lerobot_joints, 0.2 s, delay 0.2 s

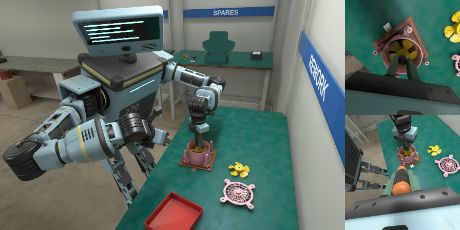R joints 103 68 -74 122 -55 64 -48, 393 -173 258, -6 74 -67, 100 9 0, 30. L joints 92 25 -79 112 -106 99 143, 410 66 96, 0 0 -100, 86 -51 0, 24. Torso joints 449. Base. Camera 853 -707 751, -53 69 -49, 81 58 -6
{"right_j1.pos": 102.8, "right_j2.pos": 68.2, "right_j3.pos": -73.8, "right_j4.pos": 121.5, "right_j5.pos": -55.1, "right_j6.pos": 63.7, "right_j7.pos": -47.6, "right_grip.pos": 27, "left_j1.pos": 92.2, "left_j2.pos": 25.0, "left_j3.pos": -79.2, "left_j4.pos": 111.6, "left_j5.pos": -105.6, "left_j6.pos": 98.5, "left_j7.pos": 143.4, "left_grip.pos": 21, "t1.pos": 449.2, "forward.pos": 0.0, "left.pos": 0.0, "turn_left.pos": 0.0}

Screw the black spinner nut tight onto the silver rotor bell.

{"right_j1.pos": 102.8, "right_j2.pos": 68.2, "right_j3.pos": -73.8, "right_j4.pos": 121.5, "right_j5.pos": -55.0, "right_j6.pos": 63.7, "right_j7.pos": -47.6, "right_grip.pos": 0, "left_j1.pos": 91.4, "left_j2.pos": 25.1, "left_j3.pos": -79.8, "left_j4.pos": 111.5, "left_j5.pos": -106.6, "left_j6.pos": 97.8, "left_j7.pos": 143.2, "left_grip.pos": 0, "t1.pos": 449.2, "forward.pos": 0.1, "left.pos": -0.1, "turn_left.pos": 0.0}
